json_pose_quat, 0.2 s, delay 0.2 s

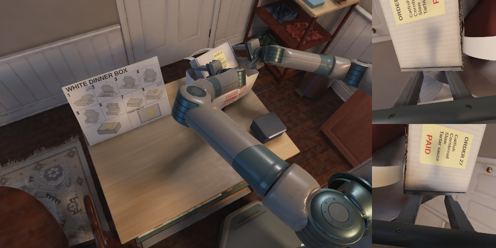R 859 -126 185, 78 10 -61, 60 12 79, 50. L 817 108 183, 77 19 -61, -61 -9 -79, 50. Base. Camera 134 563 1106, 44 -26 -86, -46 -89 4
{"right": {"position": [0.859, -0.126, 0.185], "rotation": [0.299, 0.580, 0.686, 0.323], "gripper": 0.050}, "left": {"position": [0.817, 0.108, 0.183], "rotation": [0.353, -0.692, 0.573, -0.261], "gripper": 0.050}, "base": [0.000, 0.000, 0.000]}

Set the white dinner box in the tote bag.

{"right": {"position": [0.827, -0.123, 0.159], "rotation": [0.235, 0.603, 0.719, 0.255]}, "left": {"position": [0.787, 0.096, 0.160], "rotation": [0.276, -0.722, 0.600, -0.205]}, "base": [0.000, 0.000, -0.001]}
